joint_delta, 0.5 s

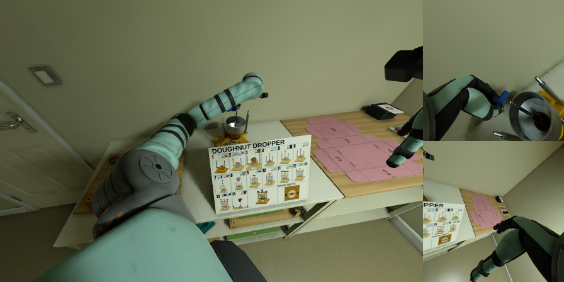R joints 137 46 -91 107 -110 92 -118, 406 10 482, 0 0 -100, 100 0 0, 81, tips 13 -10 103, 18 89 104, 3 90 105. L joints 46 57 -19 87 70 -140 128, 534 498 288, 2 18 -98, -33 -93 -18, 9, tips 13 -29 104, 18 -49 105, 4 -53 105. Torso joints 320. Base. Head 52 41. Camera 73 68 655, 42 59 -69, 79 -61 -4

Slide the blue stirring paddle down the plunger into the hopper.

L536469460445449509500491t499494498i499503499m500505498 B500500500
